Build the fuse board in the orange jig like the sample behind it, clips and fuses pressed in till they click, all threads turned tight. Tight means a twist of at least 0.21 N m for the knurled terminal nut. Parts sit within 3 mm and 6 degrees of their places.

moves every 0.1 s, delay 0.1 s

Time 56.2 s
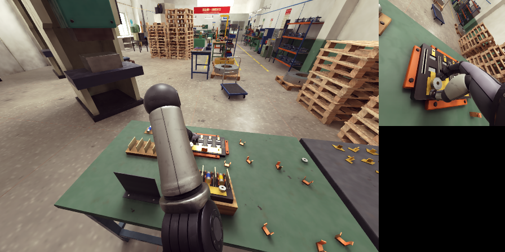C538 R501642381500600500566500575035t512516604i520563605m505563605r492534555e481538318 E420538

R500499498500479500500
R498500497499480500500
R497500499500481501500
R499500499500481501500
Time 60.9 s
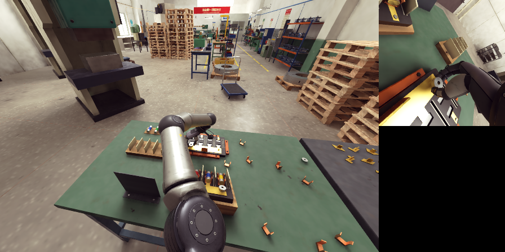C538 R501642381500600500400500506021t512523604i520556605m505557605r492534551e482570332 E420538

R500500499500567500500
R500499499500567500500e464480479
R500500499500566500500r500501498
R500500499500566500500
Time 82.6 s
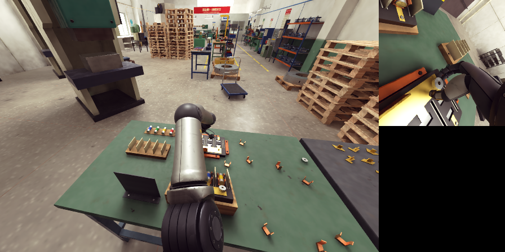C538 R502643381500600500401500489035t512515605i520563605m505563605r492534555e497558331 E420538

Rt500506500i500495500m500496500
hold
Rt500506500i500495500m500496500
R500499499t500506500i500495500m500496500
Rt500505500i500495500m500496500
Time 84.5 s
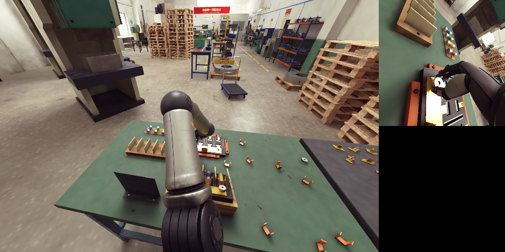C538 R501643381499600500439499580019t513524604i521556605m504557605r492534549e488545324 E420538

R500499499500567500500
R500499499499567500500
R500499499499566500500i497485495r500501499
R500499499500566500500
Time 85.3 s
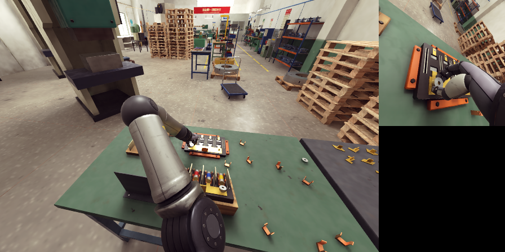C538 R501643381500600500577500564019t512524604i521555605m504556605r492536546e466545315 E420538

R500499498500566500500
R500499498499566500500
R500499498499566500500t504524491i497487496m501489496
R500499498499567501500t503521492i497488496m501490496
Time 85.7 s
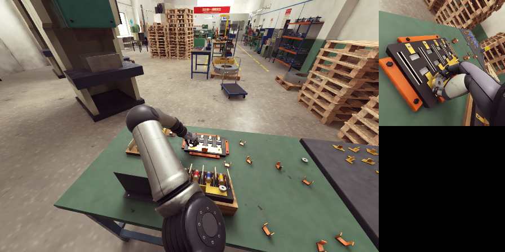C538 R501643381500600501600500493019t511525604i521555605m504557605r492536546e466555320 E420538

R500499498500567501500t504523491i497487496m500489495
R500498497499555500500t505526490i497486496m500487495
R500498497499534500500t507527489i497485495m500486494
hold
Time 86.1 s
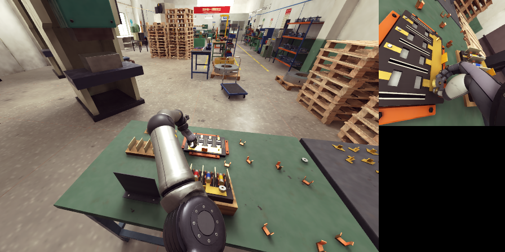C538 R501643381500600501569500427019t508525604i520555605m505558605r492536546e476568329 E420538

R499498497500505500500t511527489i498487495
hold
Rt513527489
Rt510521493i497491497m498489496
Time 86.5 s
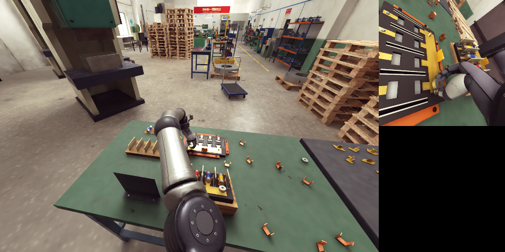C538 R501643381500600500558500419018t506525604i521553605m507558605r492536546e479571330 E420538

R499499498t503507498i499497499m499496499
R500499499t499499500i500501500m500501500
Rt500498500i500502500m501502500
R500498499t500497500i500503500m501503500
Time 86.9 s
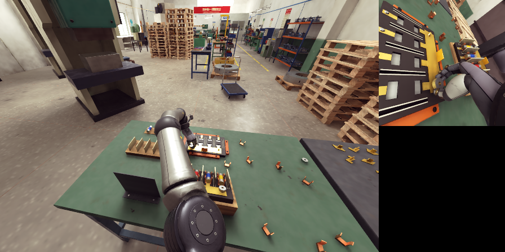C538 R501643381500600500558500419021t506523604i522555605m506559605r492536546e479571331 E420538

R499498498t501496500i500504500m500504500
R499496498t503490500i499510500m499508500r500499504
R499491498t505492501m499505500r500498506
R500485498t505495501i499505500m499502500r500498507
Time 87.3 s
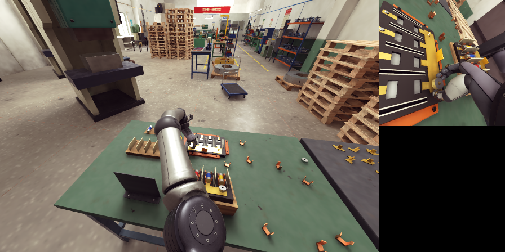C538 R501643381500600500558500419031t507518604i522560605m507564605r492536547e479571331 E420538

R500482498i499501500
R500483498r500500503
R500488498t501500500
R500493499
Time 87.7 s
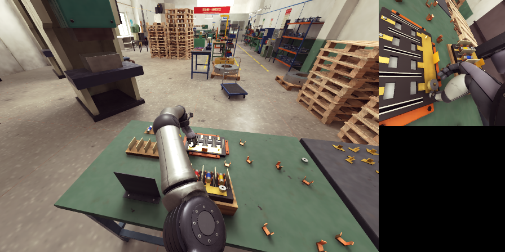C538 R501638381500600500558500419040t512513605i520566605m506566605r492534554e479567330 E420538

hold
hold
hold
R500492498
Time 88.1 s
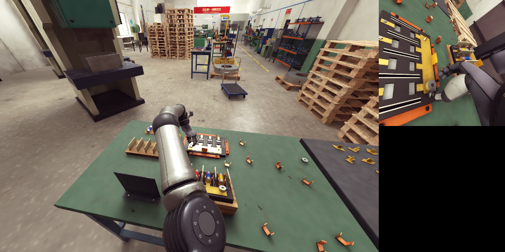C538 R501636381500600500558500419040t512513605i520565605m506566605r492534555e478566330 E420538

R500486498
R499486499
R500491499
hold
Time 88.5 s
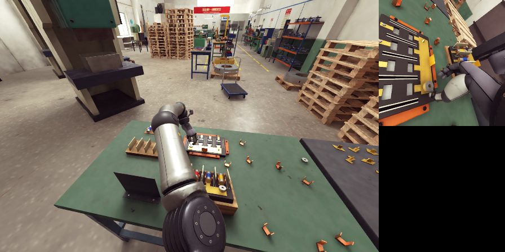C538 R501633381500600500558500419040t512513605i520565605m506566605r492534555e478565329 E420538

hold
hold
B499500500
B493500500
B481500500
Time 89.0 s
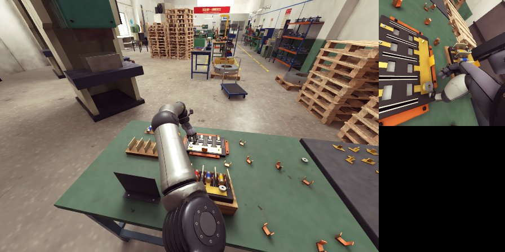C538 R501633381500600500558500419040t512513605i520565605m506566605r492534555e478564329 E420538

B467501500
B455501499
B445501499
B438501499
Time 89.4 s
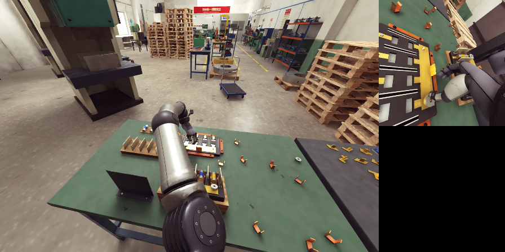C538 R502633381501600500558500419040t512513605i520565605m506566605r492534555e479564329 E420538

B435501500
B435501500
B438501499
B444502499
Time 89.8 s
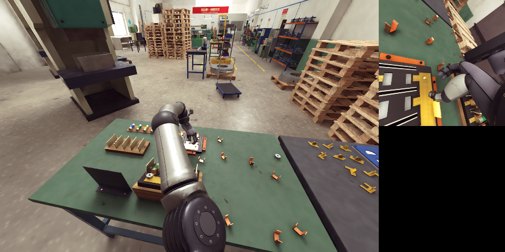C538 R501633381500600500558500419040t512513605i520565605m506566605r492534555e478564329 E420538

B453501499
B465501500
B478500500
hold
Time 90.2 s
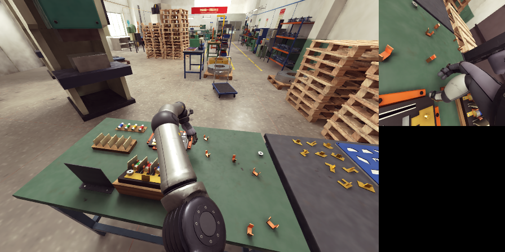C538 R501632381500600500558500419040t512513605i520565605m506566605r492534555e477564330 E420538

hold
hold
hold
hold
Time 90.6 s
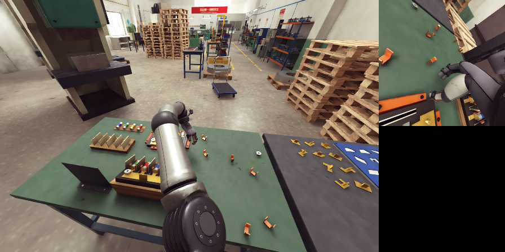C538 R501633381500600500558500419040t512513605i520565605m506566605r492534555e479564329 E420538

R501499498
hold
hold
R516498497500497500500
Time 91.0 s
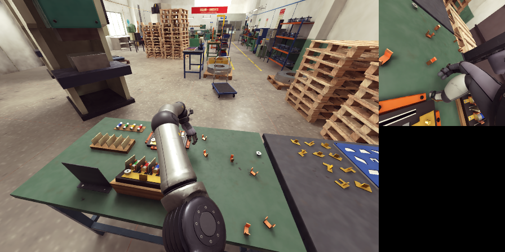C538 R501633381500600500558500419040t512513605i520565605m506566605r492534555e478564329 E420538

R533497495500495500500
R552496494500492500500
R562496493500490500500
R568496492500489500500
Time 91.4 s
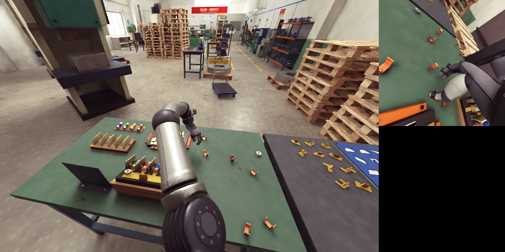C538 R509632380500600500562500421040t512513605i520565605m506566605r492534555e480562329 E420538

R569496491500489500500
R570496491500489500500
R569496491500488499500
R569496492500488499500
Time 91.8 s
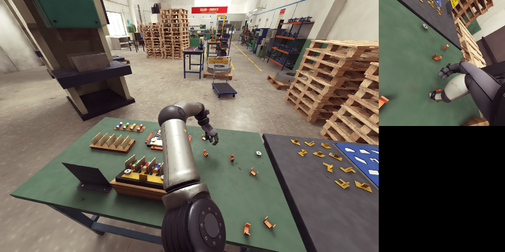C538 R532631378499600500571500430040t512513605i520565605m506566605r492534555e485559330 E420538

R569496492501488499500
R569496492501489499500
R569495492501489499500
R569495492500489499500
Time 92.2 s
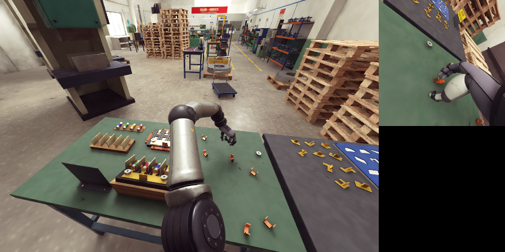C538 R555630376500600500580500440040t512513605i520565605m506566605r492534555e493560331 E420538

R569496492500489500500
R569496492500489500500
R569496491500489500500
R568496492500488499500
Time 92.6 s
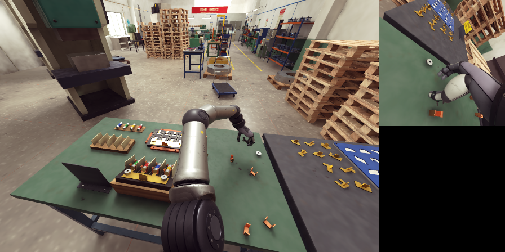C538 R578629373499600500587501450040t512513605i520565605m506566605r492534555e505565333 E420538

R564498493500488499500
R548508495500490499500
R530517496e527532493
R513516498e516516496
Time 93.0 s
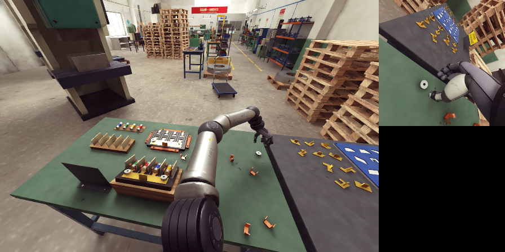C538 R600629371499600499592500462040t512513605i520565605m506566605r492534555e518579332 E420538

Re508505498
hold
R499499499
hold
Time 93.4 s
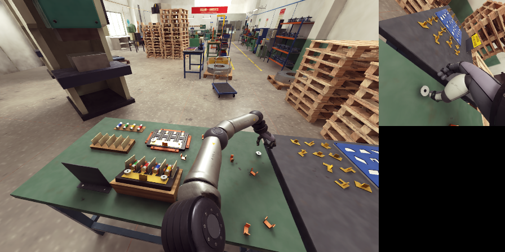C538 R603633371500600500593500464040t512513605i520565605m506566605r492534555e522583331 E420538

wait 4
R498498499
hold
hold
hold
R495510496
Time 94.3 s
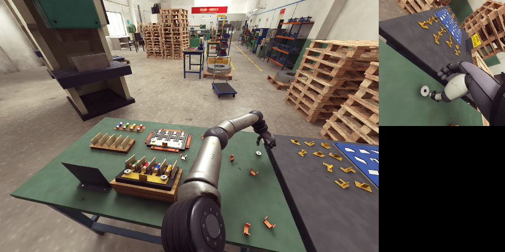C538 R603633371500600500593500464040t512513605i520565605m506566605r492534555e522583331 E420538

R492521494
R490531494
R492534496
R495532498
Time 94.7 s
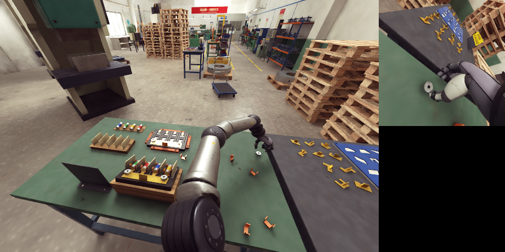C538 R601640369500600500593500464040t512513605i520565605m506566605r492534555e520582331 E420538

R498526498
R499516499
hold
hold
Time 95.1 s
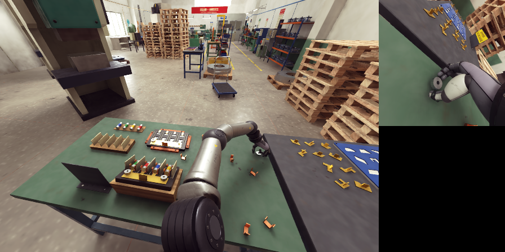C538 R601649369500600500593500464040t512513605i520565605m506566605r492534555e521585331 E420538

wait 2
Rt500505500i500495500m500495500
hold
Rt500505500m500495500
Rt500505500i500496500m500495500
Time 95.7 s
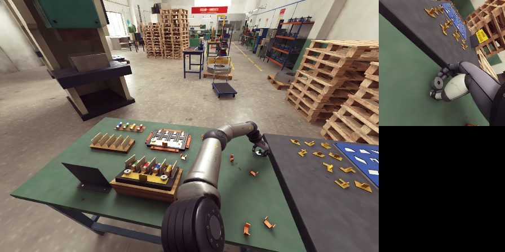C538 R601649369500600500593500464033t512516605i520562605m506563605r492534555e521585331 E420538

Rt500504500i500496500m500495500
Rt500505500i500496500m500495500
Rt500505500i500496500m500495500
Rt500501500i499500500m500499500
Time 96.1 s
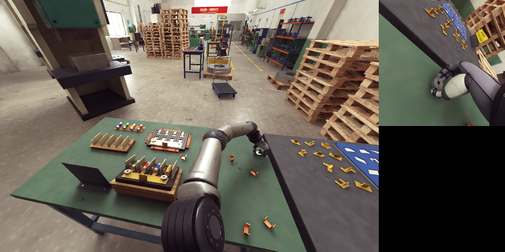C538 R601649369500600500593500464024t512521605i520558605m506557605r492534555e521585331 E420538

Rt501505499i499499500m500498499
Rt501510497i499497499m500496498r500500498
Rt501512497i500495499m499495498
Rr500500497
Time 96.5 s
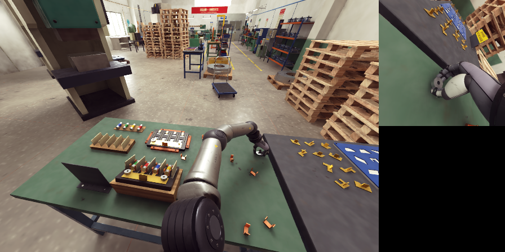C538 R601649369500600500593500464022t513522605i520557605m506557605r492534555e521585331 E420538

Rt501511497i499494499m500494498
Rr500500498
Rr500500498
hold
Rr500500498
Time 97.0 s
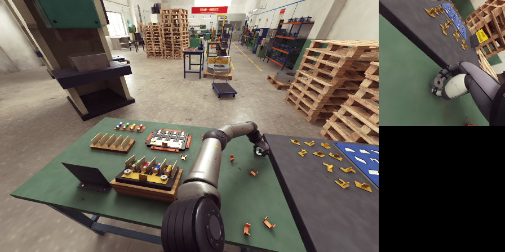C538 R601649369500600500593500464021t513523604i520557605m505556605r492534551e521585331 E420538

hold
R498498499t500511497r500501498
R498491499
R498483499
R499477499
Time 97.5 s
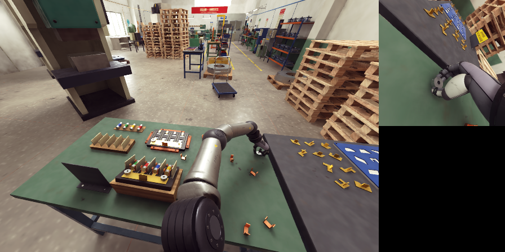C538 R601648369500600500593500464021t512523604i520557605m505556605r492535548e521585331 E420538

R499478498i500494498r500501499
R499484499
R499491499
hold
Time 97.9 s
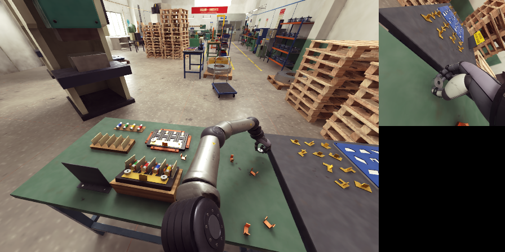C538 R601642369500600500593500464021t512523604i520557605m506556605r492536547e519582332 E420538

hold
hold
B504500500
B515500500
Rt502511497 B531500501
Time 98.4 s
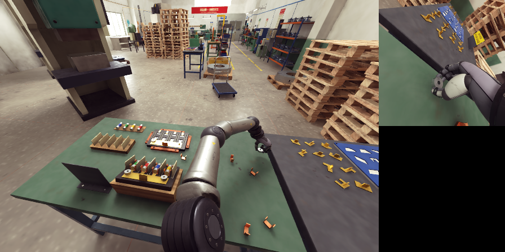C538 R601641369500600500593500464021t512523604i521556605m506556605r492536547e519582332 E420538

B545500502
B555499503
B560499502
B558499502
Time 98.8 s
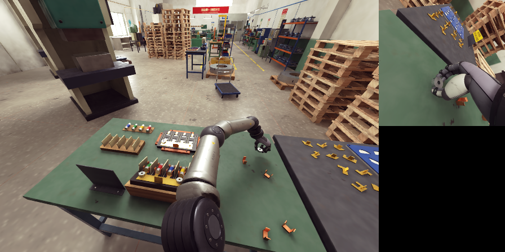C538 R600641370500600500593500464021t512523604i521557605m506556605r492536547e522582331 E420538

B551500502
B540500502
B525500501
hold
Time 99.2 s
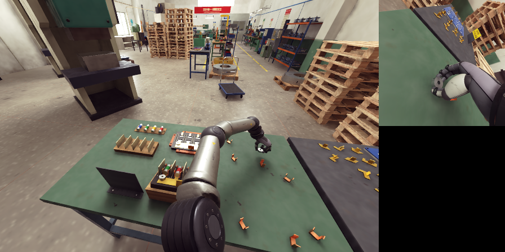C538 R602641369500600500593500464021t512523604i521557605m506556605r492536547e522582331 E420538

hold
hold
hold
hold
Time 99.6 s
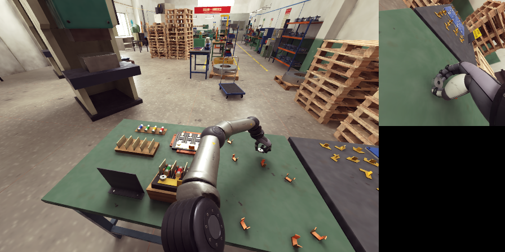C538 R601642369500600500593500464021t512523604i521557605m506556605r492536547e518582332 E420538

hold
hold
hold
R484497501
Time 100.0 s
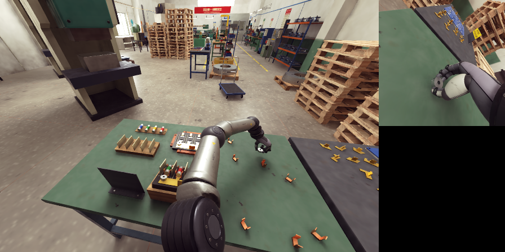C538 R601641369500600500593500464021t512523604i521557605m506556605r492536547e519582331 E420538

R468496502500499500500
R449494505500498500500
R439494505500497499500
R434494506500496499500
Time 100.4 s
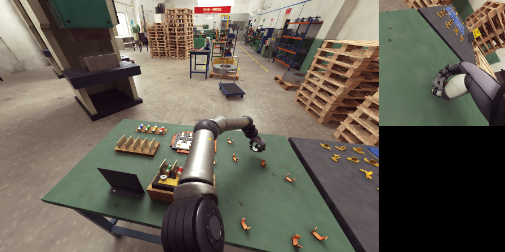C538 R591640370500600500593500465021t512523604i521557605m506556605r492536547e513576333 E420538

R432494506500496500500t503511498
R432494506500496500500
R432494506500497500500
R432494506499497500500
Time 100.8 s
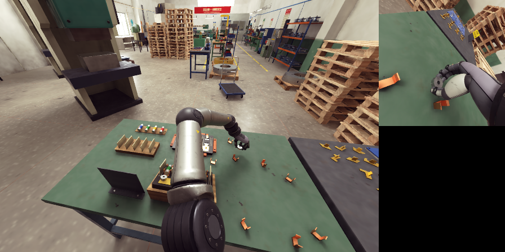C538 R569639373501600500595500469021t514522605i521557605m506556605r492536547e498563332 E420538

R433494506499497500500
R433494506500497500500t500511497i498494499
R433494506500497500500e464489486
R433494506500497500500
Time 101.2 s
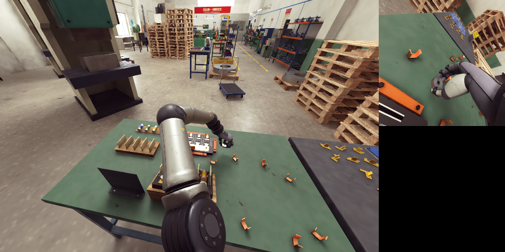C538 R547637375501600500596499472021t514522605i520557605m506556605r492536547e483558329 E420538

R436495506500497500500
R449501504500497500500
R464507503
R480508501
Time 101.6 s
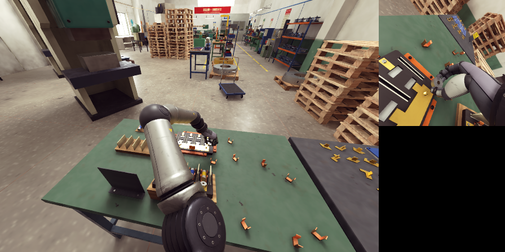C538 R527636377502600500597499476021t513522605i519557605m505556605r492536547e473555324 E420538

hold
hold
hold
hold
Rt499511497i500494498
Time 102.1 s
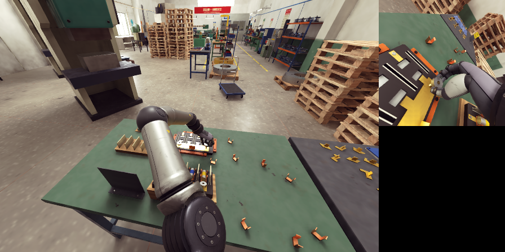C538 R524638378501600500597499476021t513522605i519557605m505556605r492536547e470557324 E420538

hold
R502499499
hold
hold
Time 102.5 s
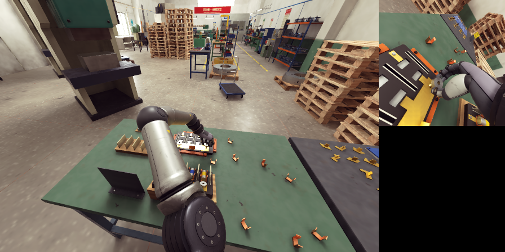C538 R524638378501600500597499476021t511522605i520556605m506556605r492536547e470557324 E420538

hold
hold
Rt502512497
hold
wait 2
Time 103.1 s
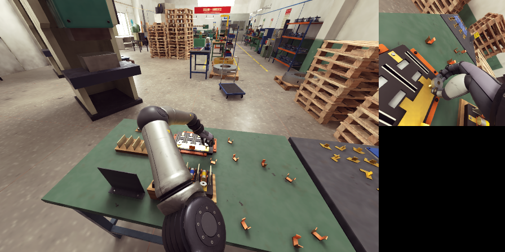C538 R524638378501600500597499476021t512522605i520556605m506556605r492536547e470557324 E420538

hold
R499501499
R499504499500500501500
R499505499
R499506499
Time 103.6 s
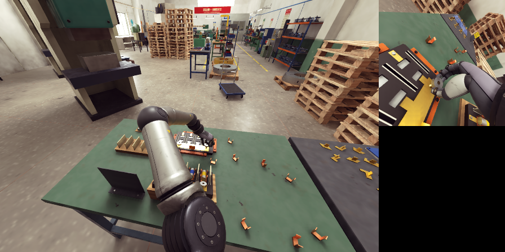C538 R524639378501600500597499476021t512522605i520556605m506556605r492536547e471557324 E420538

R499505499
R499505499
hold
R500502499
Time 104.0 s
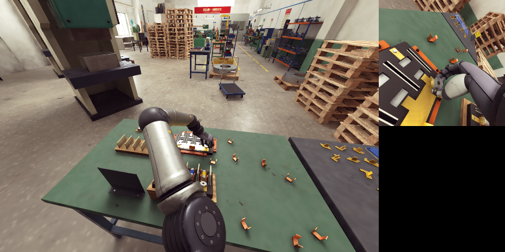C538 R524641378500600500597500476021t512522605i520556605m506556605r492536547e471558325 E420538

hold
Rt503512497
hold
hold
R500499500500520500500t503514497i498493499m499493498
